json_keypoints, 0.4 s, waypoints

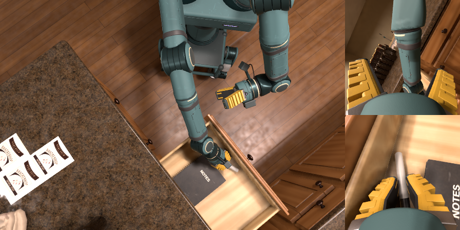R 733 145 776, 32 60 -73, 90 -43 5, 12. L 521 59 1055, 44 -89 -11, -38 -7 -92, 85. Camera 694 -86 1972, -11 -1 -99, -12 99 0
{"right": {"points": [694.5, 72.8, 864.1, 718.7, 151.3, 775.3, 747.3, 137.7, 776.7]}, "left": {"points": [467.9, 165.7, 1068.5, 500.6, 54.9, 1006.8, 540.8, 62.7, 1103.4]}}

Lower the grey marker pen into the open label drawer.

{"right": {"points": [694.4, 73.0, 852.2, 721.4, 150.3, 763.5, 744.7, 139.2, 764.7]}, "left": {"points": [467.9, 166.0, 1068.4, 500.6, 55.1, 1006.8, 540.8, 62.9, 1103.3]}}
